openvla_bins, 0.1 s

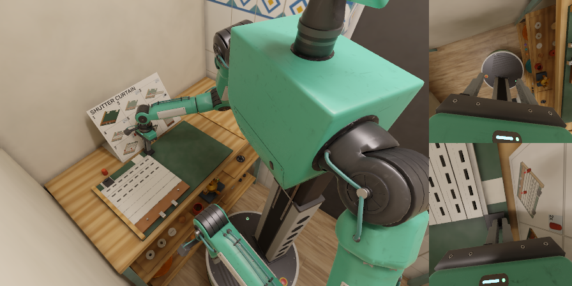R -349 23 1235, -10 75 65, -77 -48 42, 9. L -10 344 779, 0 66 75, -41 -68 60, 74. Base. Camera 980, 0 -66 -75

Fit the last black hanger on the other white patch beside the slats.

127 129 127 128 128 128 0 128 128 128 128 128 128 171 128 128 128
